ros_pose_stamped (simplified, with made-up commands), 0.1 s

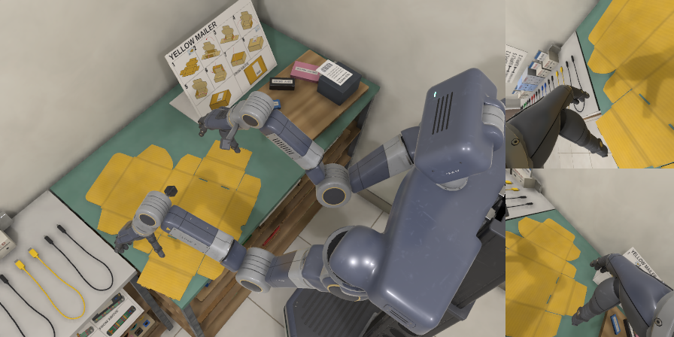R 581 56 1037, 3 -5 -100, 99 15 3, 96, tips 15 -12 123, 21 106 124, 4 106 125, -13 107 122, -28 104 102. L 579 395 886, -29 17 -94, -93 -28 24, 96, tips 15 12 123, 21 -106 124, 4 -106 125, -13 -107 122, -28 -104 102. Base. Camera 55 555 2039, 33 -41 -85, -78 -63 0
right_pose: {position: {x: 0.5814, y: 0.0556, z: 1.0373}, orientation: {x: 0.653, y: 0.757, z: -0.007, w: 0.028}}
right_gripper: {position: 0.0960}
right_thumb: {thumb_x: 0.0149, thumb_y: -0.0121, thumb_z: 0.1231}
right_index: {index_x: 0.0211, index_y: 0.1057, index_z: 0.1242}
right_middle: {middle_x: 0.0040, middle_y: 0.1063, middle_z: 0.1253}
right_ring: {ring_x: -0.0125, ring_y: 0.1067, ring_z: 0.1216}
right_little: {little_x: -0.0281, little_y: 0.1044, little_z: 0.1022}
left_pose: {position: {x: 0.5793, y: 0.3948, z: 0.8865}, orientation: {x: 0.783, y: -0.598, z: -0.170, w: 0.023}}
left_gripper: {position: 0.0960}
left_thumb: {thumb_x: 0.0151, thumb_y: 0.0120, thumb_z: 0.1231}
left_index: {index_x: 0.0211, index_y: -0.1057, index_z: 0.1242}
left_middle: {middle_x: 0.0040, middle_y: -0.1062, middle_z: 0.1253}
left_ring: {ring_x: -0.0125, ring_y: -0.1069, ring_z: 0.1215}
left_little: {little_x: -0.0281, little_y: -0.1044, little_z: 0.1022}
base: {forward: 0.0000, left: 0.0000, turn_left: 0.000}

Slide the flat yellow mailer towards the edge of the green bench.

right_pose: {position: {x: 0.6216, y: 0.0544, z: 1.0065}, orientation: {x: 0.616, y: 0.787, z: -0.016, w: 0.031}}
right_thumb: {thumb_x: 0.0149, thumb_y: -0.0120, thumb_z: 0.1231}
left_pose: {position: {x: 0.5792, y: 0.3948, z: 0.8867}, orientation: {x: 0.783, y: -0.598, z: -0.170, w: 0.023}}
